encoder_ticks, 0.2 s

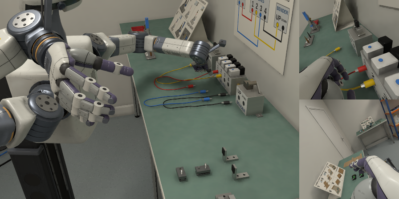R joints 53 124 3 138 76 -88 146, 344 -429 503, 94 -6 -35, -4 -100 7, 96, tips 15 -12 123, 21 106 124, 4 106 125, -13 107 122, -28 104 102. L joints 51 67 -54 104 33 -110 139, 519 516 60, 33 18 -93, 33 -94 -7, 12, tips 18 -28 106, 18 -66 107, 6 -43 73, -10 -41 63, -21 -39 58. Torso joints 655. Base. Camera 467 -868 734, -15 85 -50, 99 13 -7
2649,3455,2085,3616,2913,1042,3704,96,15,-12,123,21,106,124,4,106,125,-13,107,122,-28,104,102,2624,2808,1433,3227,2419,795,3627,12,18,-28,106,18,-66,107,6,-43,73,-10,-41,63,-21,-39,58,655,0,0,2048

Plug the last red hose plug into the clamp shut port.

2648,3455,2084,3616,2913,1042,3704,96,15,-12,123,21,106,124,4,106,125,-13,107,122,-28,104,102,2545,2917,1458,3385,2472,842,3687,12,18,-27,107,18,-66,107,6,-43,73,-10,-41,65,-21,-39,59,655,0,0,2048
